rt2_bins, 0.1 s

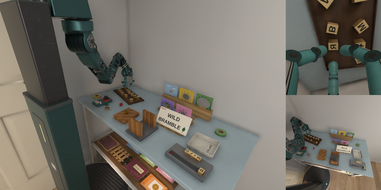R 547 156 66, 0 0 -100, -51 86 0, 29, tips 0 -22 152, 20 12 152, -20 11 152. Camera -330 -689 538, 72 55 -42, 62 -79 2

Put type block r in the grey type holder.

0 128 128 128 128 128 129 205 128 128 128 128 128 128 128 128 128
